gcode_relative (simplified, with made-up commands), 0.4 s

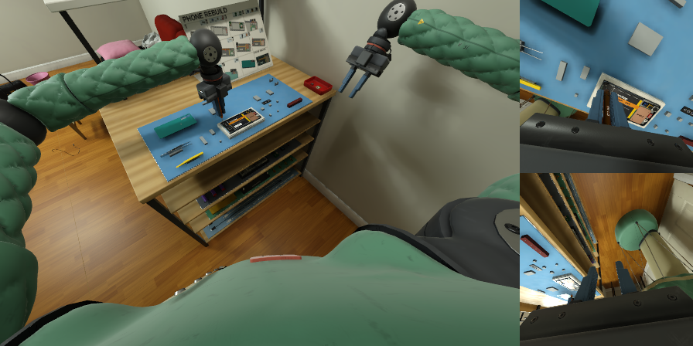R 614 -455 157, -21 45 -87, -91 -41 0, 34. L 711 -9 86, 0 0 -100, 60 -80 0, 12. Base. Camera 130 -21 507, 54 -13 -83, -24 -97 0

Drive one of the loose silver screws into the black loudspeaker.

T2 G91 G1 X-0.5 Y0.8 Z-0.1 A0.3 B0.2 C-47.1 S0.2
